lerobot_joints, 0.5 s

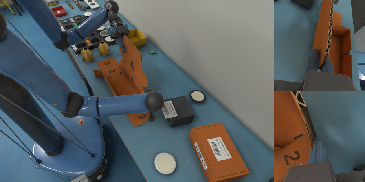R joints 12 14 83 43 -97 -95, 539 -161 854, 12 67 -73, 99 -7 9, 0. L joints 3 7 115 50 -105 -56, 478 68 991, 14 -74 -66, -97 -24 6, 7. Torso joints 695. Base. Camera 344 -687 1578, 16 61 -77, 97 -25 0
{"right_j1.pos": 12.4, "right_j2.pos": 14.1, "right_j3.pos": 82.9, "right_j4.pos": 43.2, "right_j5.pos": -96.8, "right_j6.pos": -95.1, "right_grip.pos": 0, "left_j1.pos": 2.6, "left_j2.pos": 6.6, "left_j3.pos": 115.2, "left_j4.pos": 50.2, "left_j5.pos": -105.1, "left_j6.pos": -56.1, "left_grip.pos": 7, "t1.pos": 694.8, "forward.pos": 0.0, "left.pos": 0.0, "turn_left.pos": 0.0}

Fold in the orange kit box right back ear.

{"right_j1.pos": 6.3, "right_j2.pos": 0.4, "right_j3.pos": 100.3, "right_j4.pos": 33.6, "right_j5.pos": -90.1, "right_j6.pos": -70.8, "right_grip.pos": 0, "left_j1.pos": 2.6, "left_j2.pos": 6.4, "left_j3.pos": 113.7, "left_j4.pos": 50.5, "left_j5.pos": -105.0, "left_j6.pos": -55.5, "left_grip.pos": 1, "t1.pos": 694.2, "forward.pos": -0.1, "left.pos": -0.1, "turn_left.pos": 0.0}
